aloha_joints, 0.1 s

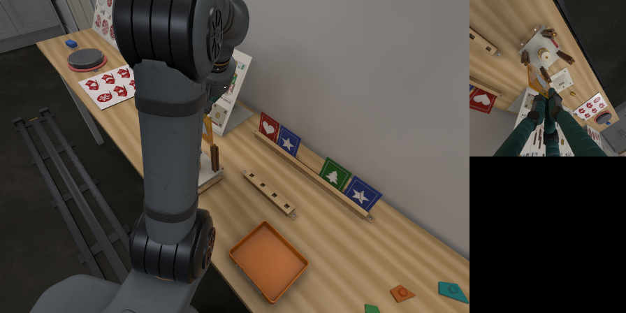R joints 7 -9 15 102 5 60 -81, 608 78 1023, 20 30 -93, -81 58 1, 7. Torso joints 730. Base. Camera 81 -139 1490, 64 14 -76, 24 -97 2
[0.126, -0.156, 0.265, 1.787, 0.095, 1.054, -1.412, 0.06, 0.730, 0.000, 0.000, 0.000]

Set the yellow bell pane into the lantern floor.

[0.127, -0.159, 0.291, 1.835, 0.143, 0.973, -1.423, 0.00, 0.730, 0.000, 0.000, 0.000]
